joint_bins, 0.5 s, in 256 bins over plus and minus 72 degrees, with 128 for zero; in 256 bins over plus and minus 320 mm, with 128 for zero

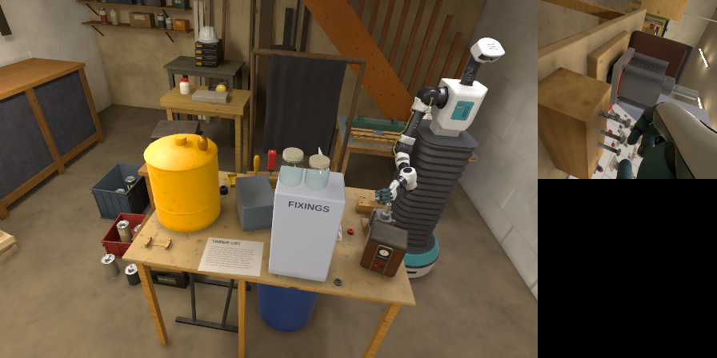R joints 8 12 79 -55 -49 2, 495 -462 98, 2 -91 -42, 100 2 0, 10, tips 17 29 106, 18 65 107, 6 43 74, -10 40 66, -21 39 59. Torso joints 410. Base. Camera 1765 -914 1038, -82 -7 -57, -12 99 5

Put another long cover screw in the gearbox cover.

128 128 121 123 132 135 25 128 128 128 128 128 128 128 128 128 128 128 128 128 128 128 128 128 128 128
